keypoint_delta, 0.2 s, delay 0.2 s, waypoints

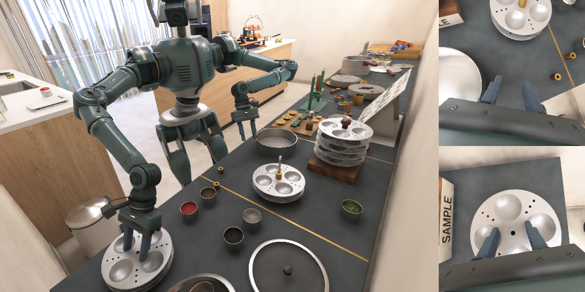R -260 523 343, -24 88 -40, -86 0 50, 52. L 98 467 819, 14 88 -45, -95 -1 -31, 42. Base. Camera 1350, -4 52 85, 100 7 0

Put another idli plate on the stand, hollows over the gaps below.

R509446504491499506508499496 L500500499500500502500499502 B500500500
